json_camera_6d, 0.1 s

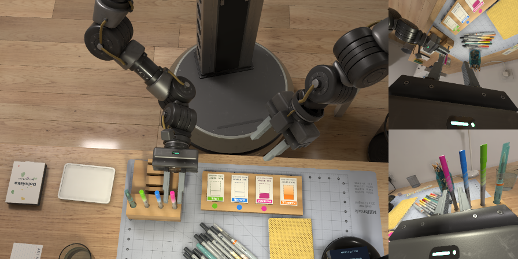R -51 165 1137, -6 92 -38, -100 -5 3, 22. L 148 34 1009, -51 56 66, 45 82 -35, 44. Camera 1221, -1 -39 -92
{"right": {"position": [-0.051, 0.165, 1.137], "rotation": [-0.004, -0.377, -0.926, -0.998, -0.051, 0.025], "gripper": 0.022}, "left": {"position": [0.148, 0.034, 1.009], "rotation": [0.736, -0.116, 0.667, 0.449, 0.821, -0.353], "gripper": 0.044}}

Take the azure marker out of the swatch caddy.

{"right": {"position": [-0.064, 0.149, 1.145], "rotation": [-0.004, -0.385, -0.923, -0.998, -0.050, 0.025], "gripper": 0.022}, "left": {"position": [0.148, 0.034, 1.009], "rotation": [0.735, -0.114, 0.668, 0.449, 0.821, -0.354], "gripper": 0.044}}
